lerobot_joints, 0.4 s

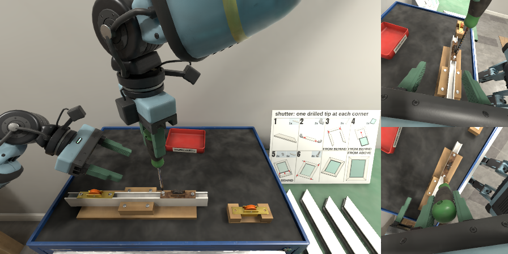R joints 152 -6 -121 86 -31 70 116, 372 74 238, -1 0 -100, -77 -63 1, 33. L joints 52 55 -31 115 -69 73 -46, 405 174 142, 1 -83 -56, -100 0 -2, 70. Torso joints 502. Base. Head 0 38. Camera 120 0 480, 79 0 -61, 0 -100 0
{"right_j1.pos": 151.8, "right_j2.pos": -6.4, "right_j3.pos": -121.2, "right_j4.pos": 85.7, "right_j5.pos": -31.4, "right_j6.pos": 70.4, "right_j7.pos": 116.2, "right_grip.pos": 30, "left_j1.pos": 51.7, "left_j2.pos": 54.9, "left_j3.pos": -31.0, "left_j4.pos": 114.6, "left_j5.pos": -69.4, "left_j6.pos": 73.1, "left_j7.pos": -46.3, "left_grip.pos": 63, "t1.pos": 502.4, "forward.pos": 0.0, "left.pos": 0.0, "turn_left.pos": 0.0, "pan.pos": 0.1, "tilt.pos": 37.9}

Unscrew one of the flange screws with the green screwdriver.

{"right_j1.pos": 151.3, "right_j2.pos": -6.1, "right_j3.pos": -120.9, "right_j4.pos": 86.1, "right_j5.pos": -32.3, "right_j6.pos": 70.2, "right_j7.pos": 116.9, "right_grip.pos": 1, "left_j1.pos": 51.8, "left_j2.pos": 54.9, "left_j3.pos": -31.0, "left_j4.pos": 114.7, "left_j5.pos": -69.4, "left_j6.pos": 73.1, "left_j7.pos": -46.2, "left_grip.pos": 63, "t1.pos": 501.8, "forward.pos": 0.0, "left.pos": 0.0, "turn_left.pos": 0.0, "pan.pos": 0.0, "tilt.pos": 37.9}
